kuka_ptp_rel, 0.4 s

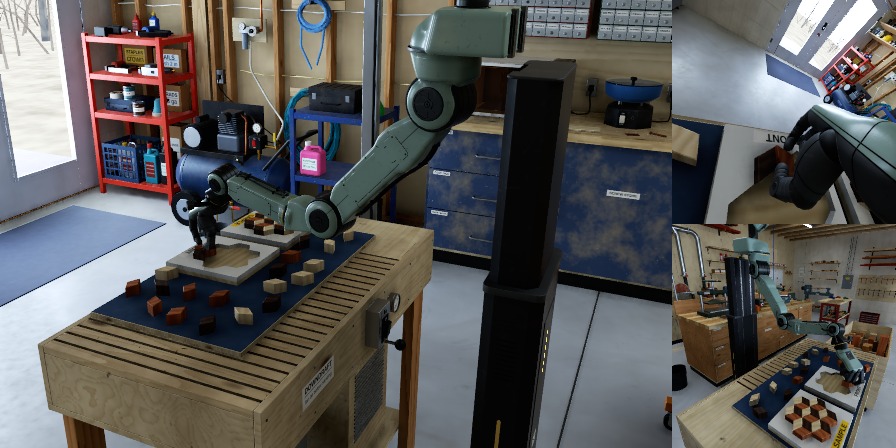R joints 10 36 65 -13 -67 23, 797 -148 58, -1 2 -100, 86 -52 -1, 13, tips 22 33 129, 23 77 131, 8 54 76, -13 52 67. Torso joints 750. Base. Camera -304 1361 827, 39 -85 -36, -91 -41 0

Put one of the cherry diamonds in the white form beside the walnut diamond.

PTP_REL {A1 -0.01, A2 0.08, A3 -0.45, A4 -0.04, A5 0.35, A6 0.10}
GRIP(0.0)
SET_thumb({thumb_x -0.1, thumb_y -3.9, thumb_z 1.9})
SET_index({index_x -0.1, index_y 3.1, index_z 2.3})
